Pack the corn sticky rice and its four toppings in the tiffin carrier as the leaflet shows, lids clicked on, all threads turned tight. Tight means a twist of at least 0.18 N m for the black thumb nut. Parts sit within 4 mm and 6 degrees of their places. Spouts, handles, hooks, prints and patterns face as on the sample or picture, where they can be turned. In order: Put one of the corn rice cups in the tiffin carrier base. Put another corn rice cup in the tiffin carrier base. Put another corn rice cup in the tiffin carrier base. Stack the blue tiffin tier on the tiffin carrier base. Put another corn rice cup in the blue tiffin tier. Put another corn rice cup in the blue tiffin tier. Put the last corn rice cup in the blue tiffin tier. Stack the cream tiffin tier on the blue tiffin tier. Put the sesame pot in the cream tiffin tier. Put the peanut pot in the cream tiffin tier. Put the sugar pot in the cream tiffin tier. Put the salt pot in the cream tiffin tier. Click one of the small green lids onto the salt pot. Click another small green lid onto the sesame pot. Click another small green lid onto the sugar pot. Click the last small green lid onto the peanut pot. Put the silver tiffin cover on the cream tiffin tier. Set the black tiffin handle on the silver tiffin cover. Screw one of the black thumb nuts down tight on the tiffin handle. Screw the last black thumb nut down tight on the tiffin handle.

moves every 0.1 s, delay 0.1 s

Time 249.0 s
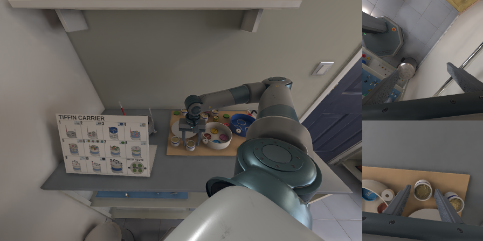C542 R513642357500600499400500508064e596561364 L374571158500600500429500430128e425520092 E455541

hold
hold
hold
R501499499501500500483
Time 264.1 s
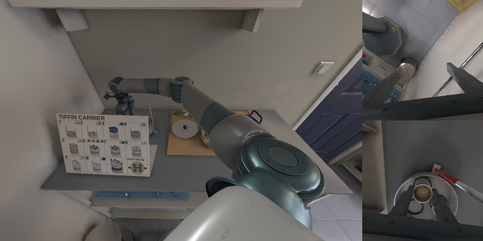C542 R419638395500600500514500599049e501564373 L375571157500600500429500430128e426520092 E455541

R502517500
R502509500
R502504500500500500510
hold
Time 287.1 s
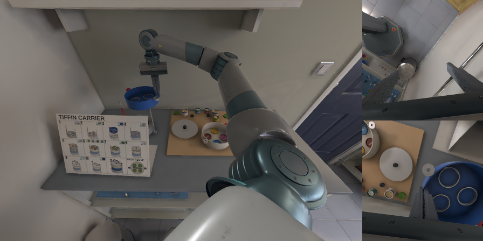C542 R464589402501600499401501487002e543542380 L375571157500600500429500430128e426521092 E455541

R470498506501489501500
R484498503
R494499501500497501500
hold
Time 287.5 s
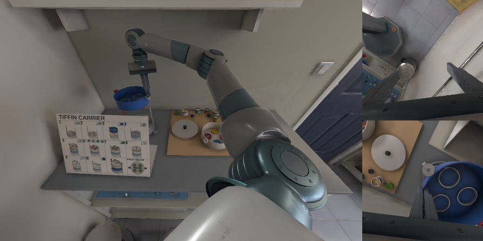C542 R452588404501600500404501472002e531540379 L375571157500600500429500430128e426520092 E455541

hold
R501498500500500501500
hold
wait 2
R503498499
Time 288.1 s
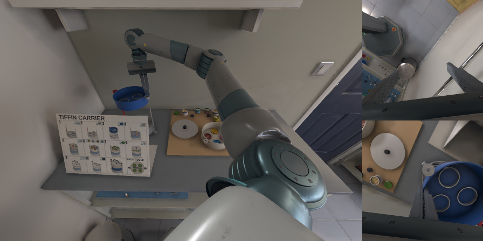C542 R451588404500600500404500471002e530540379 L375571157500600500429500430128e426521092 E455541

hold
R503498499
hold
hold
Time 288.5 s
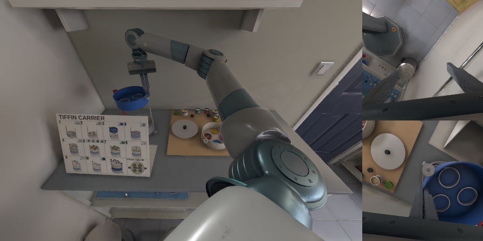C542 R452588404500600500404500471002e531540379 L375571157500600500429500430128e426521092 E455541

hold
R501505499
R501511499499499501500
R501522499
R501530500
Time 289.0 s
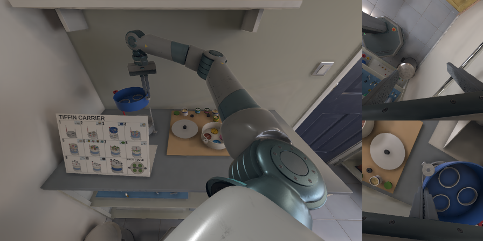C542 R452590404500600500404500471002e531541380 L375571157500600500429500430128e426521092 E455541

R502533500
R501530499
R501523499
R501518499
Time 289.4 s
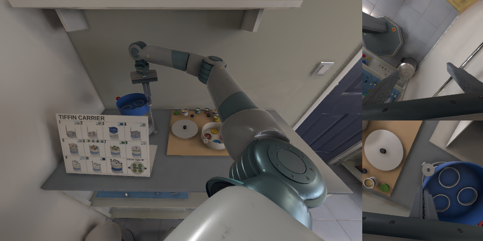C542 R452601404500600499405500470002e532546380 L375571157500600500429500430128e426521092 E455541

R501514499
R501511499
R501507499
hold
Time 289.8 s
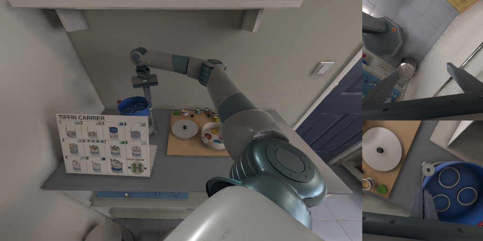C542 R452606404500600499405500470002e533549380 L375571157500600500429500430128e426521092 E455541

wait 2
R501498500
hold
R501501500
R501507499
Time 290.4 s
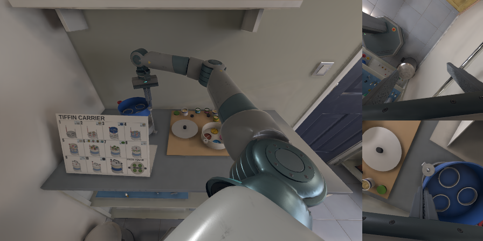C542 R452607404500600499405500470002e533549380 L375571157500600500429500430128e426521092 E455541

R501517499
R501528499
R501536500
R501541500
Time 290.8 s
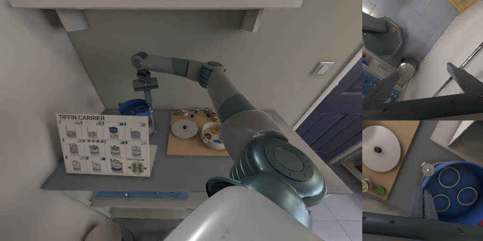C542 R452611404500600499405500470002e533552381 L375571157500600500429500430128e426521092 E455541

R501539500
R502534499e501513500
R501525500
R501518499
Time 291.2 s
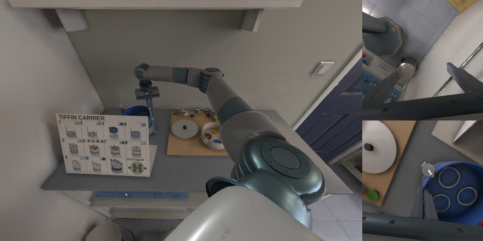C542 R452625404500600499405500470002e534558380 L375571157500600500429500430128e426520092 E455541

R501511499
R501506499
R501502500500500500513
hold
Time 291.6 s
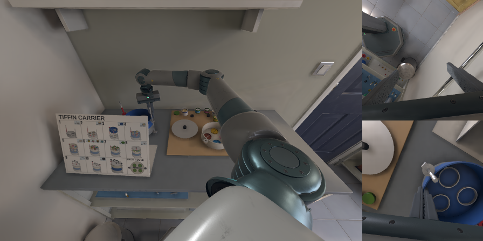C542 R452630404500600500405500470002e534559381 L375571157500600500429500430128e426520092 E455541

R501500499500500500500
hold
hold
hold
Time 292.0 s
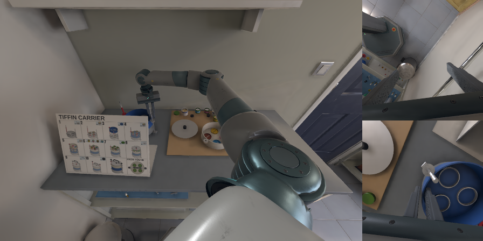C542 R452630404500600500405500470015e534559381 L375571157500600500429500430128e426520092 E455541

R501493500
R501486500
R502473501
R505464502
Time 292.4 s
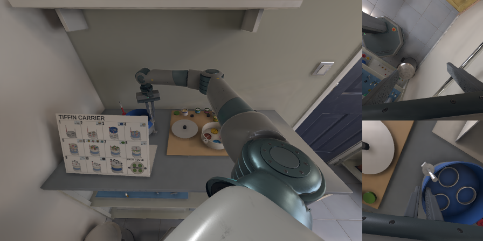C542 R452628404500600500405500470015e534559381 L375571157500600500429500430128e426520092 E455541

R516462509500502500500
R530469516500504500500
R543478525500507500500
R552486530500508500500
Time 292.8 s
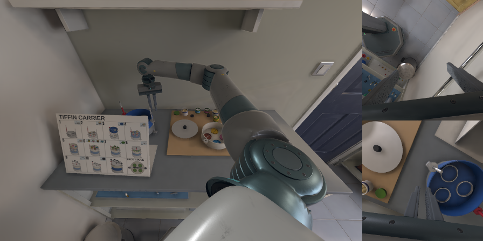C542 R458617407500600500404500473015e537554381 L375571157500600500429500430128e426520092 E455541

R556489533500508500500
R558491533500508500540
R558491533500509500540
R558492533500509499540
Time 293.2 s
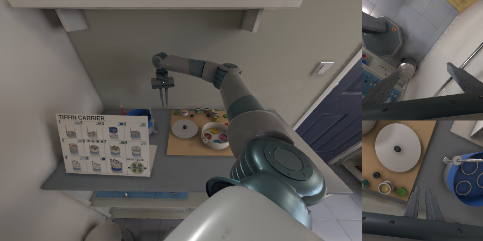C542 R475613418499600500402499482030e550553380 L375571157500600500429500430128e426521092 E455541

R558491534500509499518
R557492533501508499500e528494494
R553492531501508500500
R547493527501507500500
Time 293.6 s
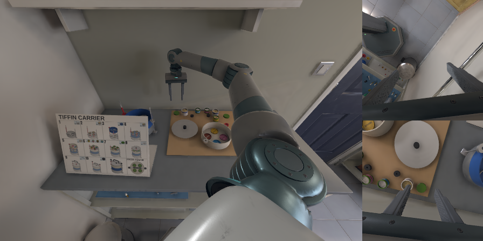C542 R494611429500600500400500492063e560552378 L375571158500600500429500430128e426521092 E455541

R536494521500506500500
R526496514
R514497507
hold
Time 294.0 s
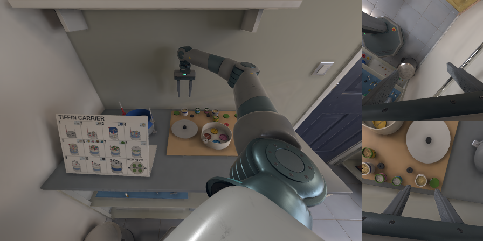C542 R506609436500600499400500498063e566551377 L375571158500600500429500430128e425521092 E455541

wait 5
R500499499
hold
hold
R500505499
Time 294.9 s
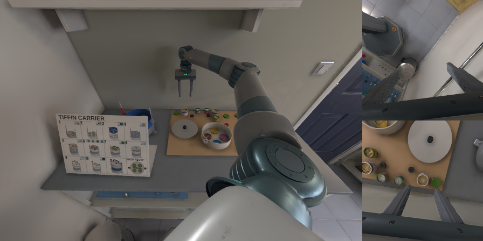C542 R506609437500600500400500498063e566551377 L375571158500600500429500430128e426521092 E455541

R500511499
R500524499
R501534500
R501543499
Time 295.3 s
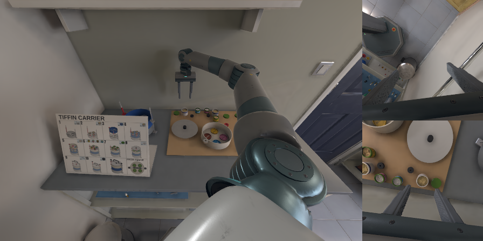C542 R506614437500600500400500498063e566552377 L375571158500600500429500430128e426521092 E455541

R501548499
R501550499
R501550500
R500545500
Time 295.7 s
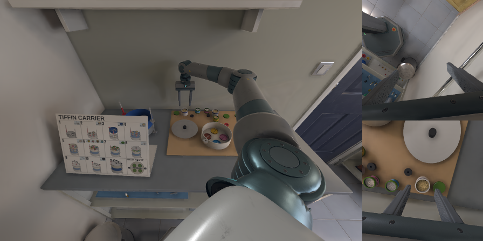C542 R506630437500600499400500498063e567558377 L375571158500600500429500430128e426521092 E455541

R500538499501501500500
R500527499
R501518499
R500510499
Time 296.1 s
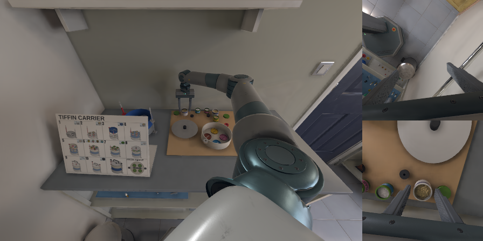C542 R506643437500600500400500499063e566563377 L375571158500600500429500430128e426521092 E455541

hold
hold
hold
R501498499500500500483
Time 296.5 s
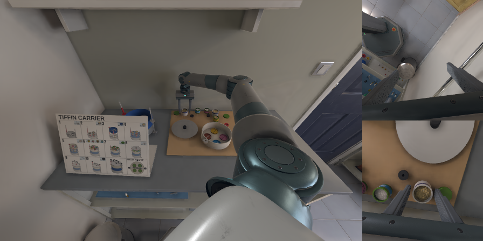C542 R506645437500600500400500499063e565564377 L375571158500600500429500430128e426521092 E455541

hold
hold
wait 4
R500493499500500500497
R499486499
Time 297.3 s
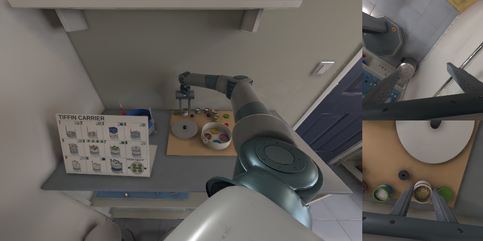C542 R506644437500600500400500499048e566564377 L375571158500600500429500430128e426521092 E455541

R494473497
R487462494e495485502
R472458488500501500500e487481504
R459458483e479483505
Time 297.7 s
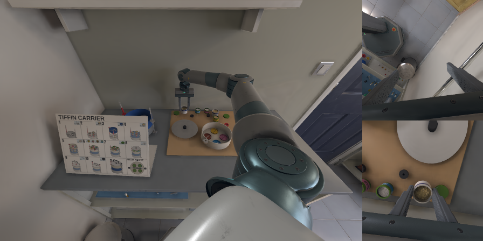C542 R505638436500600500400500499048e565562377 L375571157500600500429500430128e426521091 E455541

R449462479500502500500
R446463478500502500500
R445464477500502500500
R445465477500502500500
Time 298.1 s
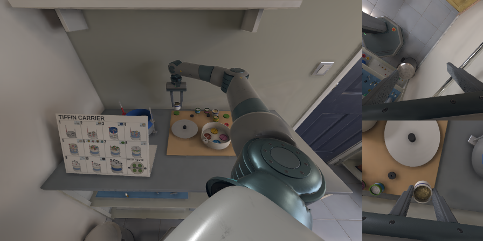C542 R490625431500600500400500501048e558557379 L375571158500600500429500430128e426520092 E455541

R444468477500502500500
R443471476500502501500
R441477475500502501500
R439482475500503501500
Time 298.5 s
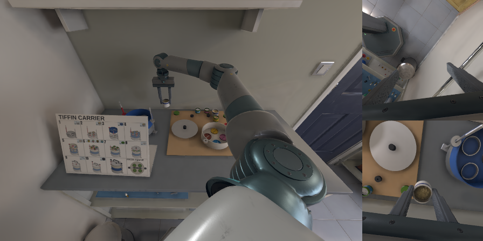C542 R471614423500600500400500503048e544553381 L375571157500600500429500430128e426520092 E455541

R438490474
R438496475500503500500
R442503476e448496493
R449507479500502500500e453500492
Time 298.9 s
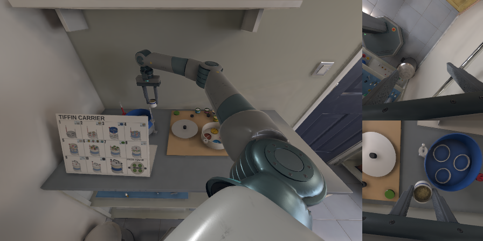C542 R451610415500600500400500506048e528551380 L375571157500600500429500430128e426520092 E455541

R462508484
R475506489500501501500
R487505494
hold
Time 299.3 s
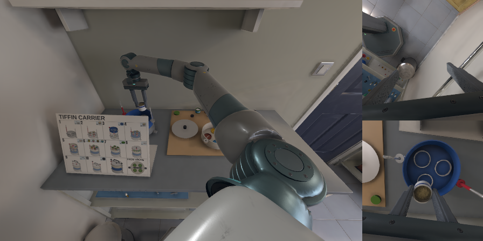C542 R436613409501600500400501508048e515551378 L375571157500600500429500430128e427520092 E455541

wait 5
R502498500
hold
hold
R502505500
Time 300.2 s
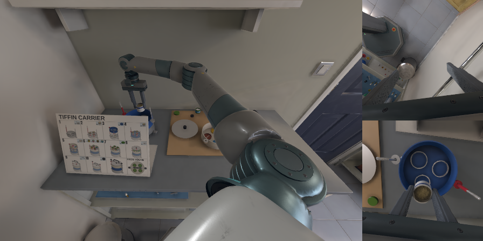C542 R434614409500600500400500508048e514551378 L375571157500600500429500430128e426521092 E455541

R502513500
R502526499
R502536499
R502538500
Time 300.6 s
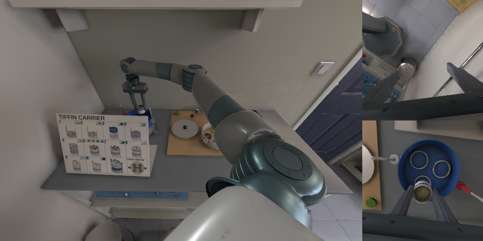C542 R435619409500600500400500508048e514553378 L375571157500600500429500430128e426521092 E455541

R502533500
R501524500
R501517499
R501509499
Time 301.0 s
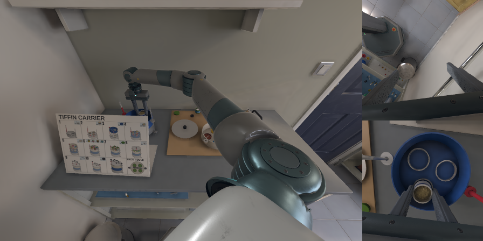C542 R435630409500600500400500508048e514559378 L375571157500600500429500430128e426520092 E455541

R501504499500500500510
hold
R502500500
hold
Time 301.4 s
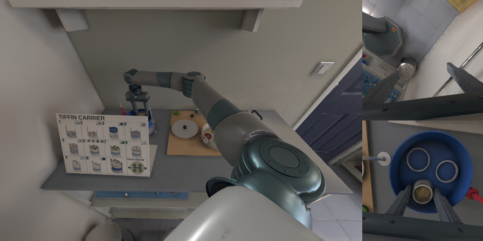C542 R435632409500600500400500508058e514560378 L375571157500600500429500430128e426521092 E455541

hold
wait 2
R501493499
R501485499
R502471500
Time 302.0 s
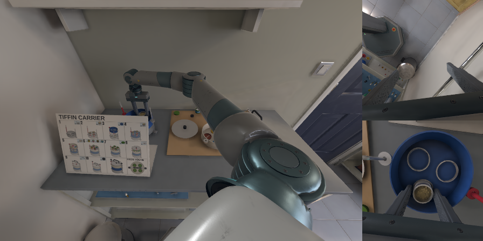C542 R435631409500600500400500508058e514560378 L375571157500600500429500430128e426521092 E455541

R505461500
R517461498
R533470496
R550482494
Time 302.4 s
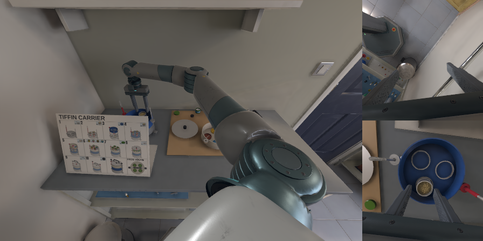C542 R437620408500600500400500508058e516555378 L375571157500600500429500430128e426520092 E455541

R562491494
R569497494
R571500496500500500505
R571503499
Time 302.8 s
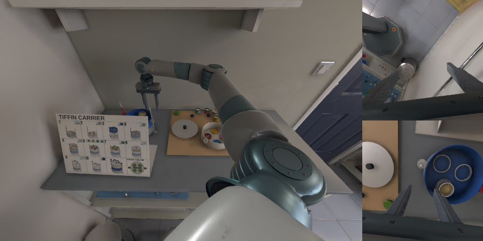C542 R457616407499600501400499508058e535554381 L375571157500600500429500430128e426521092 E455541

R570504503499499499500e562501494
R570505507e560500491
R569506510e557500489
R569507513
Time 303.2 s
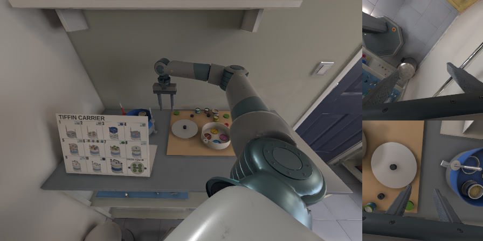C542 R480618408500600500400500508063e557554379 L375571158500600500429500430128e426521092 E455541

R568508515
R568509517
R567509518500499500500
R566509520
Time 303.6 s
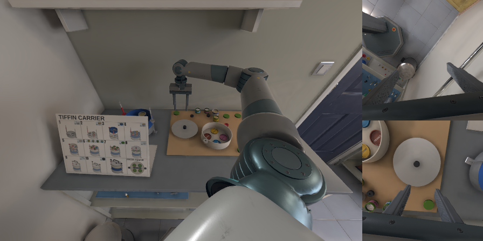C542 R502621413500600500400500507063e575555374 L375571158500600500429500430128e425521092 E455541

R566509521
R566509521
R566509521
R566509521
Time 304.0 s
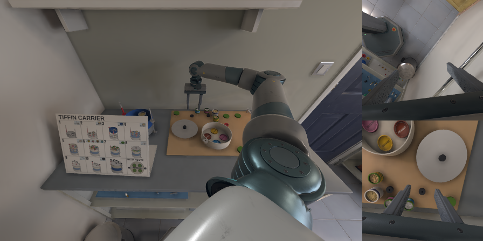C542 R523624420499600500400499507063e589556368 L374571158500600500429500430128e425521092 E455541

R566510521
R566510521
R565509521
R562509520501499499500
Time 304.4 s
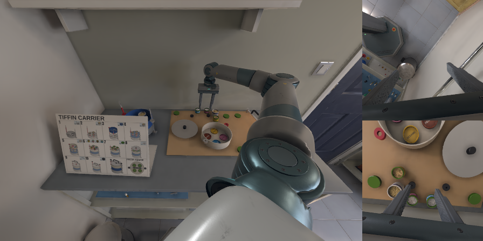C542 R545628427499600500400500507063e598557363 L374571158500600500429500430128e425521092 E455541

R555507518
R543506513
R530503509
R517501504
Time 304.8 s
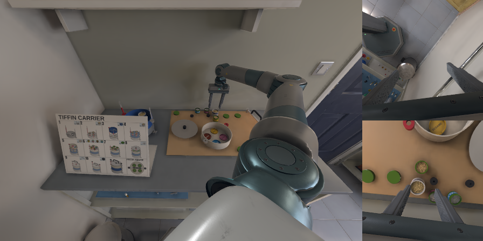C542 R562631433500600500400500506063e603557359 L374571158500600500429500430128e425520092 E455541

R507499501500500500500
R502499500
hold
R500499499
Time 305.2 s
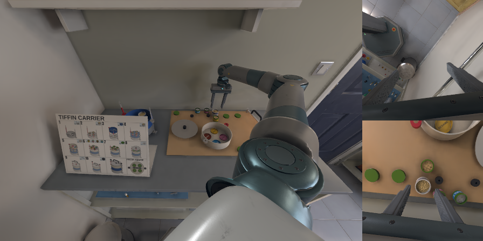C542 R565631434500600500400500506063e604557359 L374571158500600500429500430128e425520092 E455541

hold
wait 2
R499498498
hold
hold
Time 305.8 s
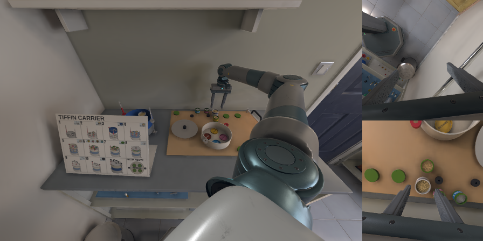C542 R565631434500600500400500506063e604557359 L374571158500600500429500430128e425520092 E455541

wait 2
R500503499
R501508499
R501517499
R501524499
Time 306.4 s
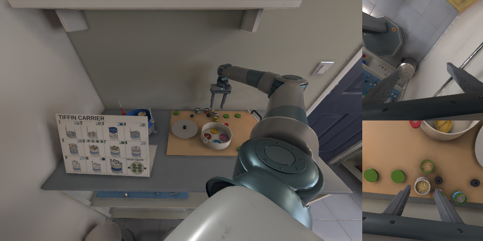C542 R565632434500600500400500506063e603557359 L374571158500600500429500430128e425520092 E455541

R501526499
R501525499
R500519499
R500513499
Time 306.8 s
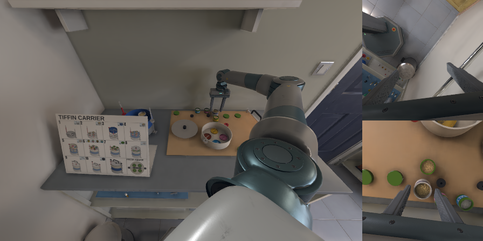C542 R565640434500600500400500506063e603558359 L374571158500600500429500430128e425520092 E455541

R500507499
hold
hold
hold
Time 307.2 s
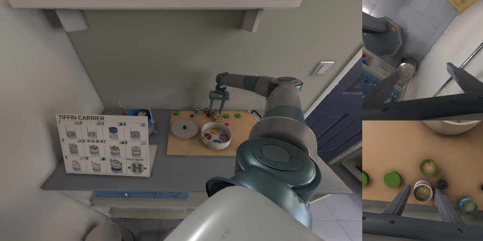C542 R565644434500600500400500506063e602559360 L374571158500600500429500430128e425520092 E455541

R501498499500500500483
hold
hold
hold
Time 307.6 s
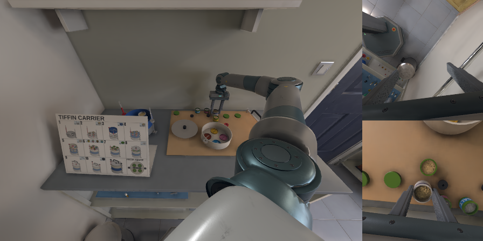C542 R565644434500600500400500506049e602559360 L374571158500600500429500430128e425520092 E455541

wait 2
R500492498
R499484498
R497469497
R492456495500498500500
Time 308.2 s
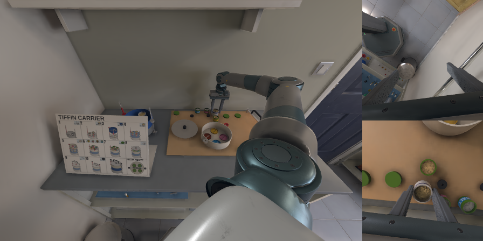C542 R565642434500600500400500506049e602559359 L374571158500600500429500430128e425520092 E455541

R480449488500495500500
R467451480500492500500
R454460473500489500500
R445469469500488500500e493493505 Le500500500
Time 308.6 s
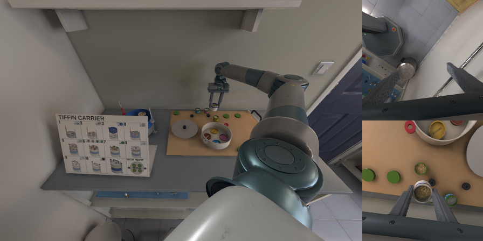C542 R558627430500600500400500500049e604557359 L374571158500600500429500430128e425520092 E455541

R441475466500487500500
R440477465500486500500
R439478465500486500500
R439479467499486500500
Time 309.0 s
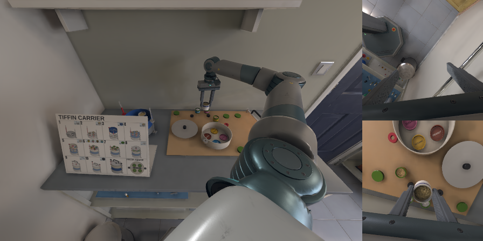C542 R539618420500600501401501485049e601555361 L374571158500600500429500430128e425520092 E455541

R438479470499486501500
R436480473499487501500
R435480478500487501500
R433481482500488500500
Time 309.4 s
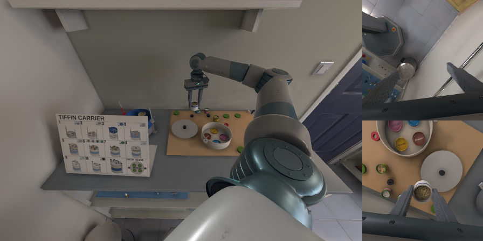C542 R518612410500600500405500470049e592554366 L374571158500600500429500430128e425520092 E455541

R432483488500488500500
R431484493500489500500e440491523
R431486500500490500500e439491520
R431487505500491500500e434490518
